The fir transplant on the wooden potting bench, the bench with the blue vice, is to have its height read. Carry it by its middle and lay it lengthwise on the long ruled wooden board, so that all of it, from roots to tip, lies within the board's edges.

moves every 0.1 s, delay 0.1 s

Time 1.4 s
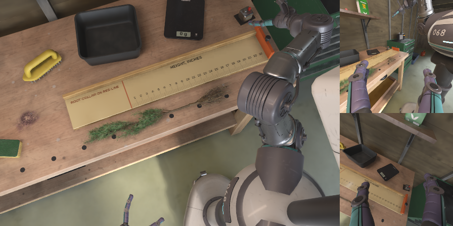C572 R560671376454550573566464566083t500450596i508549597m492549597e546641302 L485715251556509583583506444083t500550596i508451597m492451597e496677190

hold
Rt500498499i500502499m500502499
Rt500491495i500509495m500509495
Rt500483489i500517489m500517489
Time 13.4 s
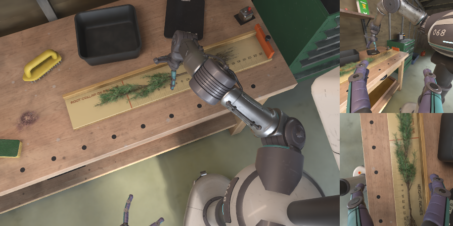C572 R496738361469594488463500593083t500444592i508556593m492556593e524668322 L485715251556509583583506444083t500550596i508451597m492451597e496677190

hold
R501500500
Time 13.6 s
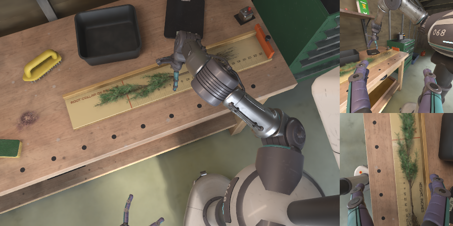C572 R498736359469594488463500593083t500444592i508556593m492556593e525665320 L485715251556509583583506444083t500550596i508451597m492451597e496677190

hold
hold
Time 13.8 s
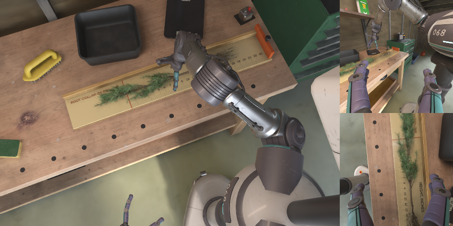C572 R498736359469594488463500593083t500444592i508556593m492556593e525665320 L485715251556509583583506444083t500550596i508451597m492451597e496677190

hold
hold
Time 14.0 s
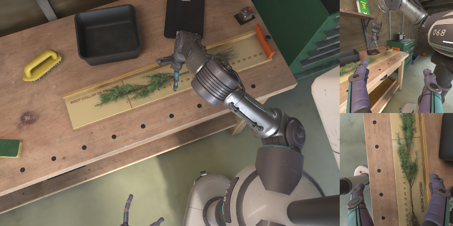C572 R498736359469594488463500593083t500444592i508556593m492556593e525665320 L485715251556509583583506444083t500550596i508451597m492451597e496677190

hold
hold
